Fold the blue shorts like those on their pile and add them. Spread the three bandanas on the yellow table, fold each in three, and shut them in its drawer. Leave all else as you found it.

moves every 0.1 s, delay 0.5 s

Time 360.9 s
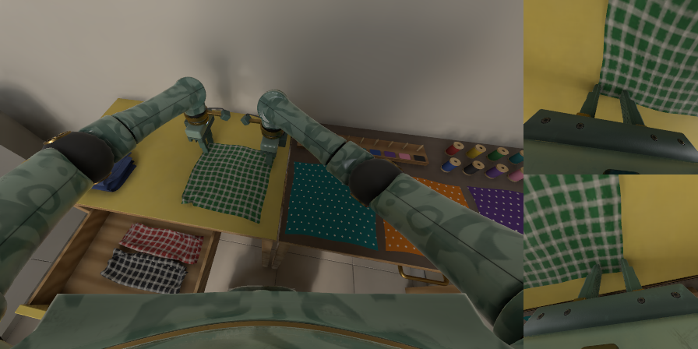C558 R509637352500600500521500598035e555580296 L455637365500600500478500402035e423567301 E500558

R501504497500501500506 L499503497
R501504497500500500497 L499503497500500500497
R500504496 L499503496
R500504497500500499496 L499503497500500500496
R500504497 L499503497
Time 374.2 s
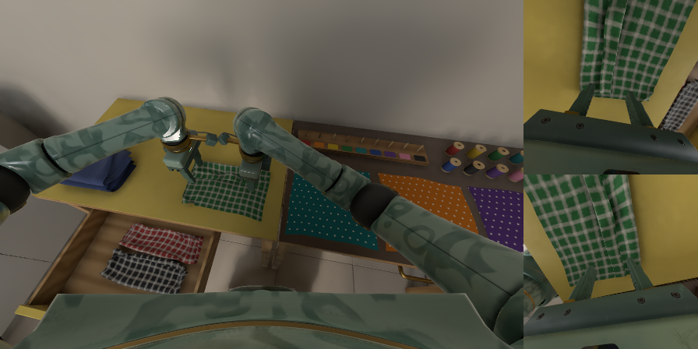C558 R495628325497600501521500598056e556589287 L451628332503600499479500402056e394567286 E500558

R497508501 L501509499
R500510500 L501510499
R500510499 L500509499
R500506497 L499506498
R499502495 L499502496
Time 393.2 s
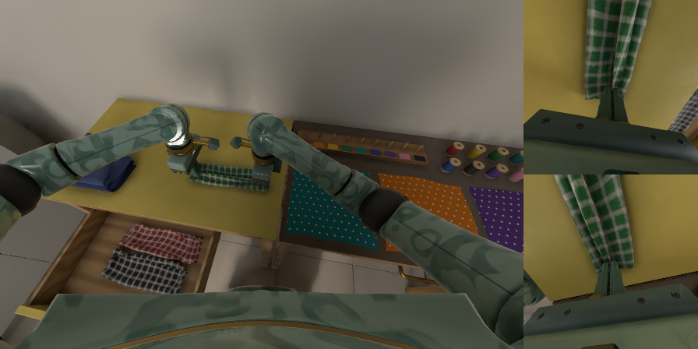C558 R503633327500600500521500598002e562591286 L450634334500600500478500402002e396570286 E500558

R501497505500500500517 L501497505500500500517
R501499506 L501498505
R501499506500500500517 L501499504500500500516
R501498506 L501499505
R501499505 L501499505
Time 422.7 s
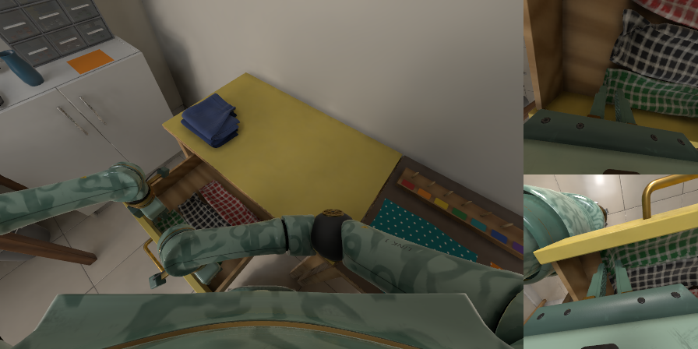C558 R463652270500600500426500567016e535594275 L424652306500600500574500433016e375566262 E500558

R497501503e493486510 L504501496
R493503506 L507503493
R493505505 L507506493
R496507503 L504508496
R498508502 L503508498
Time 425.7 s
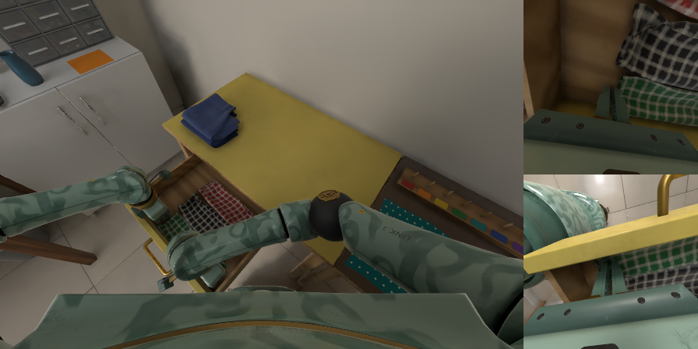C558 R465657268500600500426500567006e535587283 L422657308500600500574500433006e376568262 E500558

hold
L501500500
R500500500
hold
R500497500 L500496499500501500500
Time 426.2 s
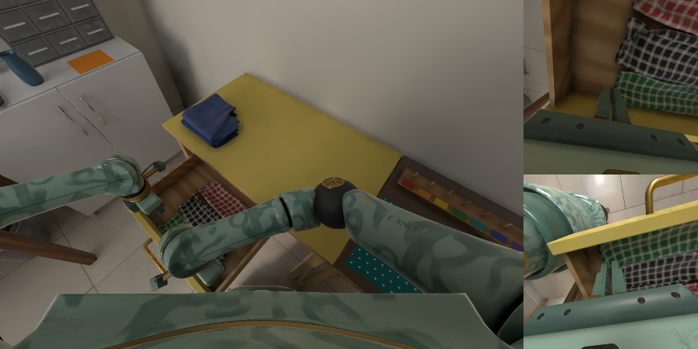C558 R466648268500600500426500567006e536584287 L422648309500600500574500433006e374564262 E500558

R500493501 L498490497501502499500
R500489503 L497484496502503499500
R500486503 L496480495502503499500
R501484504 L497478495502503498500
R501482505500501500500 L497477494502504497500
R501481505 L496479493503505498500
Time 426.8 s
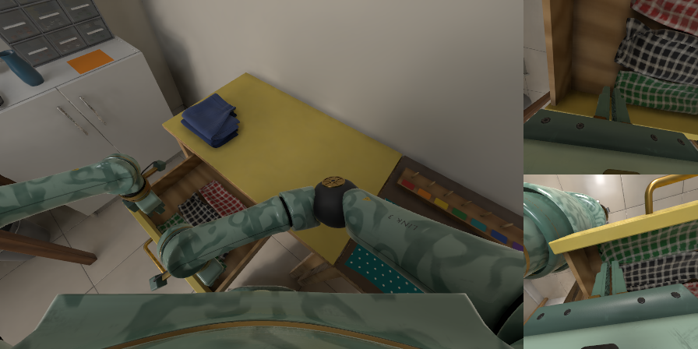C558 R466647269500600500426500567006e536583287 L422647309500600500573500432006e374563262 E500558

R502479505 L495485492504506498500
R503479506 L495491492504507498505
R504479507 L495495491506508498500
R504479508500501500500 L495496490507509498504
R505480508 L495497489508510498500
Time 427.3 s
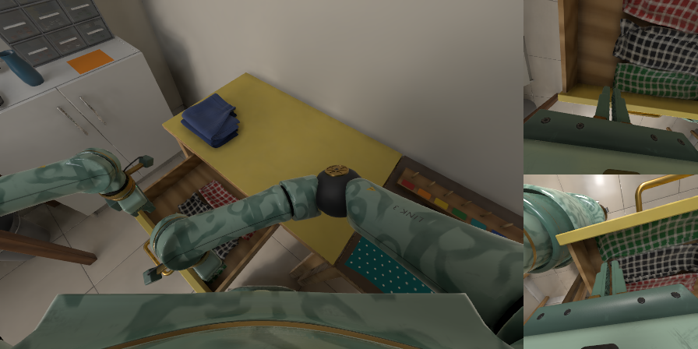C558 R466639271500600500427500568006e536579291 L420636306504600504569500428006e369557256 E500558

R507483508500501499504 L495497488508511498504
R508486508501502499500 L495497487509511497500
R509488509501502500509 L495498485509511497505
R511490510501503500500 L495498485510512498500
R512490511502503499508 L496497485510512498505
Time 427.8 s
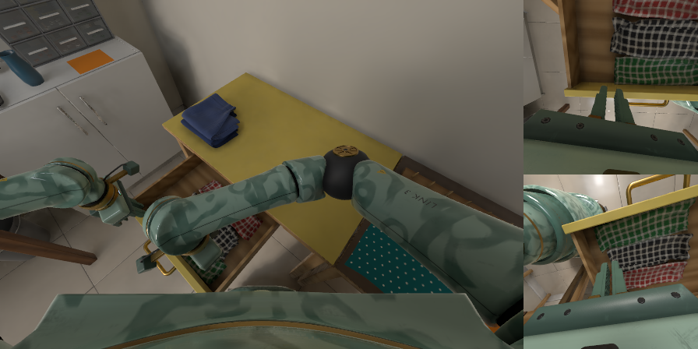C558 R468628275500600500427500569006e537572296 L417632301509599514558506419014e365549248 E500558

R514490512502503499500 L497497484510512497500
R515489512502504500508 L497498483510513497505
R517490512502504500500e517493506 L498498483510513497500
R518490513502504499508e517493506 L499497484510513497505
R520491514501503499500 L499497485511513497500
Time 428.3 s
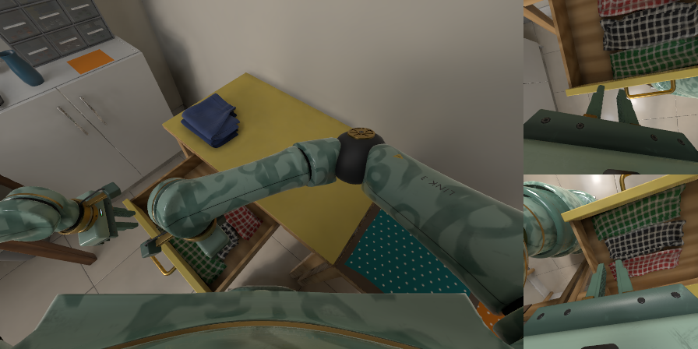C558 R473621280500600501430499571026e541566300 L414631294518594528540519410028e362539237 E500558

R522491515501504499509 L500498486511513498500
R523491515502504499500 L500499486512512499500
R524492515502504499508 L501501486513511500500
R525493515502503499500 L501503486514510502500
R527493515502503499508 L503505485514509502500
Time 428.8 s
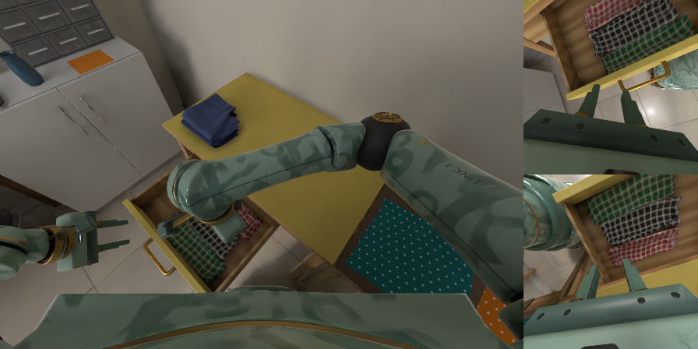C558 R482616287501600505435497576042e550561304 L413629286531586539520535408038e362529228 E500558

R528493515502504499500e529495500 L504507484514509502500
R523495512 L505507487511507501500
R512498507 L504504493505504500500
R503499503500501500500 Le500501501
hold
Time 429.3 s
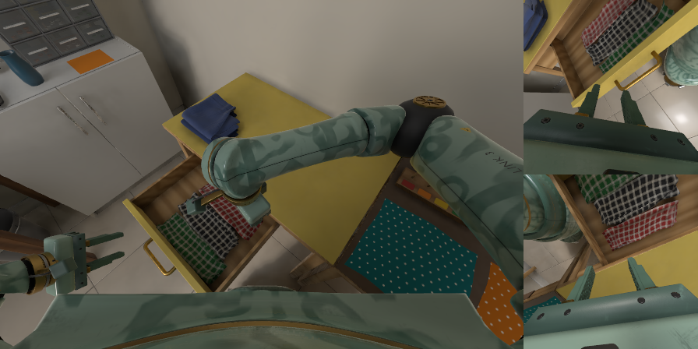C558 R495611295503600508440495580067e562556307 L413630278541576551501556417038e364530215 E500558

Le498497504
hold
Le498497504
hold
Le499499503
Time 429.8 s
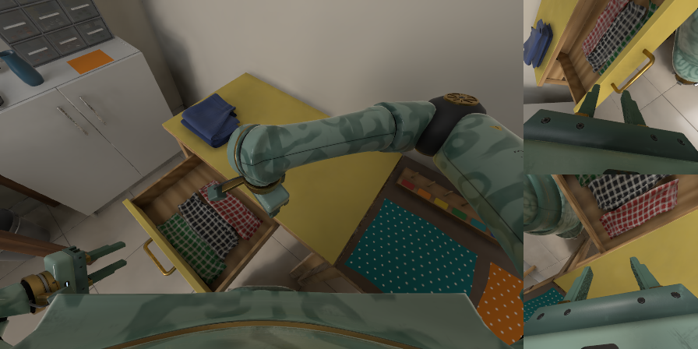C558 R502610299503600509443494582067e572554306 L414632274545569557494566425038e368538202 E500558

Le498497504
hold
Le498497504
Le498497505
Le498497505
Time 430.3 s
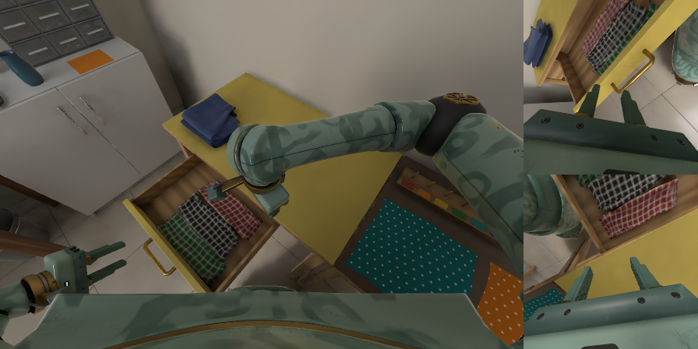C558 R502610299503600509443494582067e572554306 L414632274545569557494566425038e367537204 E500558

Le497496509
Le497496510
Le497496512
Le496494515
L500499500e496493516
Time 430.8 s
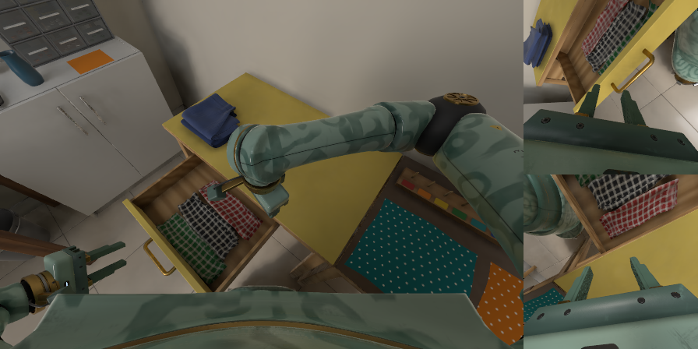C558 R502610299503600509443494582067e572554306 L414632274545569557494566425038e366536206 E500558

Le496492516
Le497494517
Le497494517
Le498496516
L500500500501500501500e498496515
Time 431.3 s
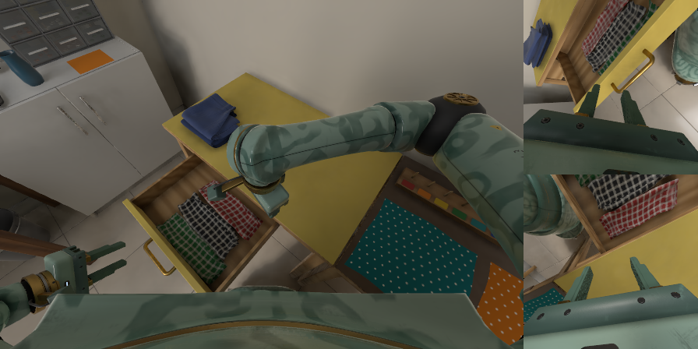C558 R502610299503600509443494582067e572554306 L414632274545569557494566425038e365533212 E500558

Le498495514
R503499501501500500507 L500501499501501500500
R514497507501501500500 L501505494506504501500
R525496512501503500508 L503509490511507502500
R530496515502503499500 L504511488512508502500
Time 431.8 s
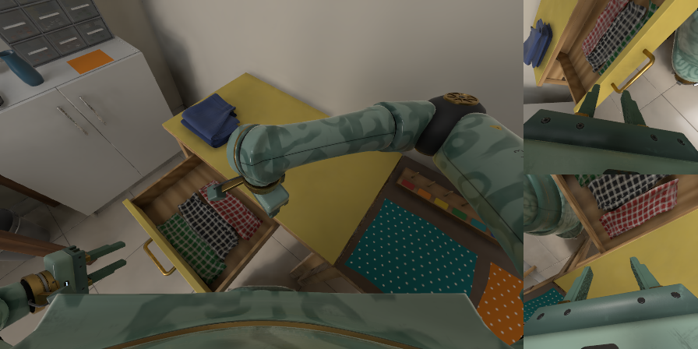C558 R502610299503600509443494582067e572554306 L414632274544569557494566425038e363530221 E500558

R530496515502503499506 L504512488512508502500
R529497515501503499500 L503512489512508502500
R529497514501503500506 L503512491511508502500
R529497513502503500500 L504512493511507502500
R528498513502503499505e525501488 L504512494510506501500
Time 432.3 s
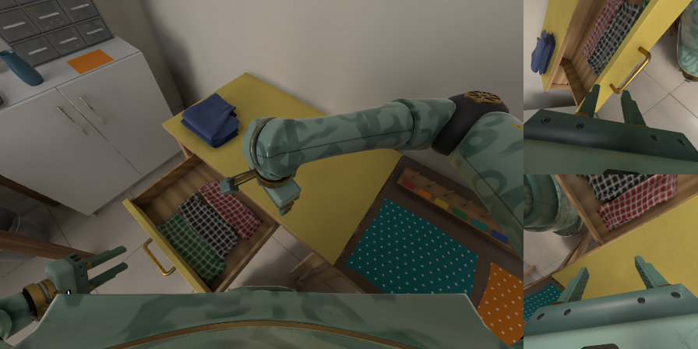C558 R509608303504599511445493583082e578553306 L415634271547564561488573433038e362532226 E500558

R527498513501503499500 L502512495509506501500
R526499512501502499504 L501511497509506502500
R524499511501502500500 L501510498508505502500
R522499509501502500504 L502509500507504501500
R520499509501502499500 L505510503504503501500
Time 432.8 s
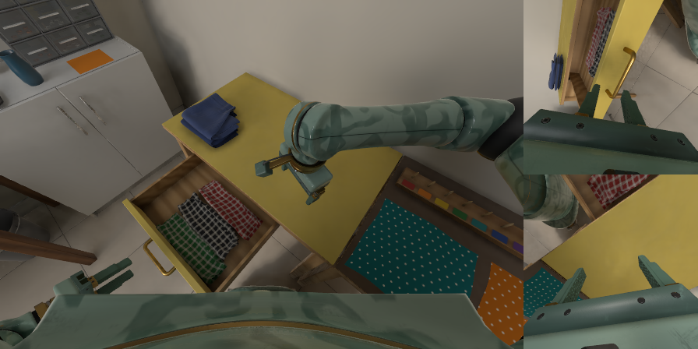C558 R525607310505599514450491586099e593551301 L417641266554551566478585453038e362543232 E500558

R519499508501502499500 L507511507
R517500507 L508510510500500500500
R514500506501501500500 L508508509
L505505505
R502499501
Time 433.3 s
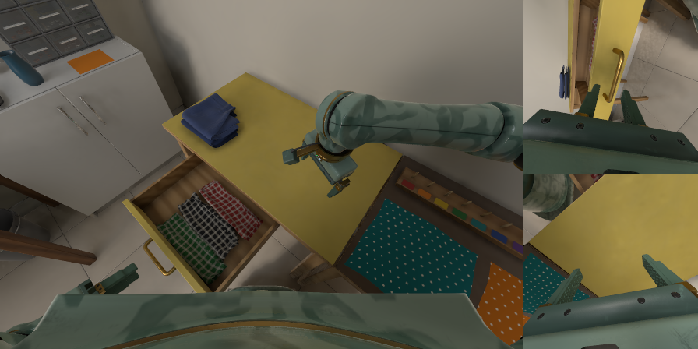C558 R538606316506599515453490588107e605551294 L418647266560542568472591468038e364553237 E500558

hold
hold
L503502504
L507504508
L509506510
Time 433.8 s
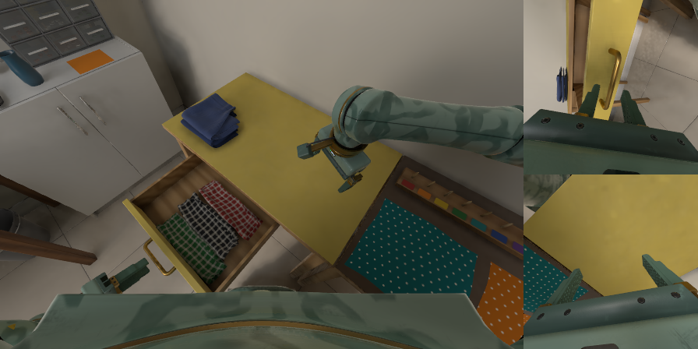C558 R545607319507598516455489589107e610551290 L421651269560542568472591469038e366559239 E500558

L508506509
L508505509
L508505508
L505503505
hold
hold
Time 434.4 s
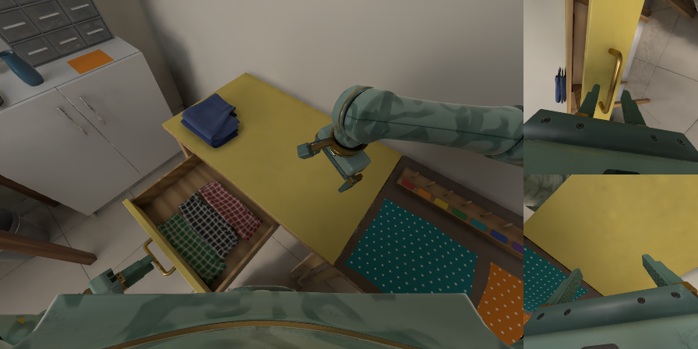C558 R545606319507598516455489589107e610551290 L424653272560542568472591468038e367561241 E500558

L500500500500500500461
L500500500
hold
hold
hold
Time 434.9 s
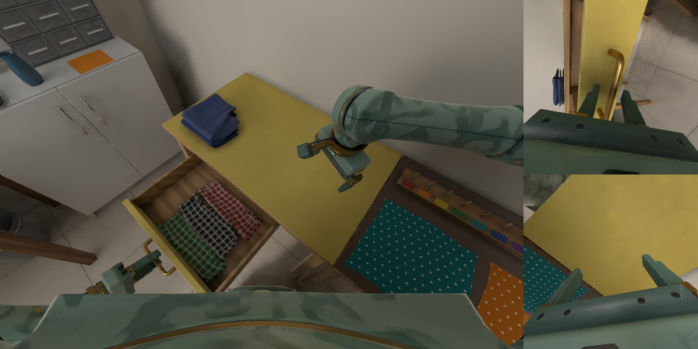C558 R545606319507598516455489589107e610551290 L427655275560542568472591468038e368563243 E500558

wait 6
L501498500
hold
hold
L502498502
L504498504
L507498507
L509498510
L511498511
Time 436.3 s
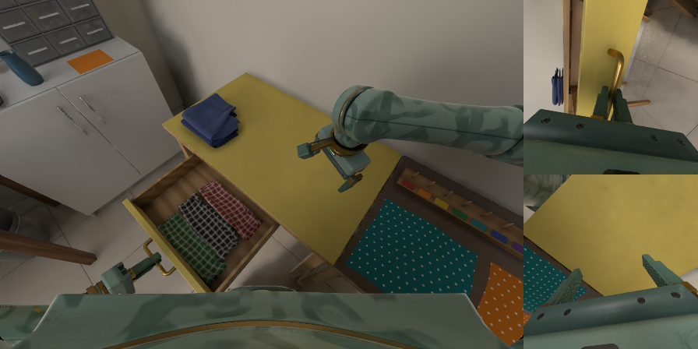C558 R545606319507598516455489589107e610551290 L427655275560543568472591468010e368564243 E500558

L511498512
L512498513
L512498513
L513498514
L514498515
L515498516
